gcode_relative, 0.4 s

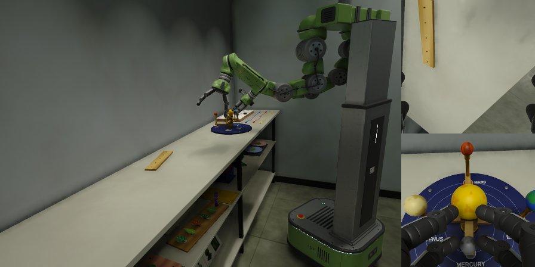R 613 245 140, 63 35 -69, 49 -87 0, 17, tips 19 -17 147, 18 16 147, -18 17 147, -18 -17 147. L 293 675 246, 4 49 -87, -54 -72 -44, 126, tips 18 74 147, 18 -74 147, -18 -74 147, -18 74 147. Base. Camera -691 1371 437, 82 -51 -25, -54 -84 -7

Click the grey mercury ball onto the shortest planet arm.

T1 G91 G1 X-0.5 Y-0.3 Z5.9 A-0.3 B0.7 C0.0 S1.4
T1 M100 (thumb) 0.0 6.8 0.2
T1 M100 (index) 0.0 -6.6 0.1
T1 M100 (middle) 0.0 -5.4 0.1
T1 M100 (ring) 0.0 5.4 0.1
